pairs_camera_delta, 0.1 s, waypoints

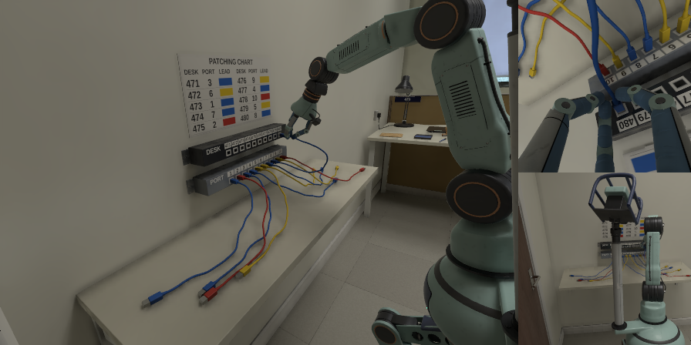R 123 -142 988, -34 74 58, -92 -38 -6, 11, tips 0 -9 147, 21 12 145, -6 4 146. Base. Camera 413, -6 -94 -33

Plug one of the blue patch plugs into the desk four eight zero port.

position x=-1 y=+8 z=+1 rotation rx=-3.2 ry=-0.1 rz=+3.9 grip=-2 thumb thumb_x=+0 thumb_y=+2 thumb_z=+0 index index_x=-1 index_y=-1 index_z=+2 middle middle_x=+0 middle_y=-1 middle_z=+0 | base forward=+0 left=+0 turn_left=+0.0
